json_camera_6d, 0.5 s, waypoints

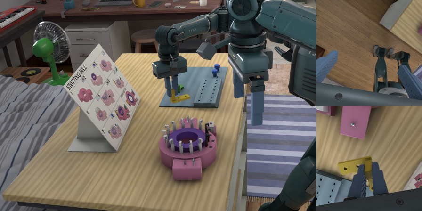R 49 -47 1521, 10 88 47, -92 26 -29, 12. L 178 -2 862, 10 88 46, -11 -45 89, 110. Base. Camera 800, -10 -88 -46
{"right": {"position": [0.049, -0.047, 1.521], "rotation": [0.381, 0.399, -0.834, -0.919, 0.263, -0.294], "gripper": 0.012}, "left": {"position": [0.178, -0.002, 0.862], "rotation": [-0.989, 0.136, -0.051, -0.108, -0.450, 0.887], "gripper": 0.110}, "base": [0.000, 0.000, 0.000]}

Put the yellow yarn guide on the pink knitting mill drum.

{"right": {"position": [0.047, 0.017, 1.337], "rotation": [0.102, 0.455, -0.885, -0.990, 0.131, -0.046], "gripper": 0.000}, "left": {"position": [0.178, -0.002, 0.862], "rotation": [-0.989, 0.137, -0.052, -0.108, -0.450, 0.886], "gripper": 0.110}, "base": [0.000, 0.000, 0.000]}
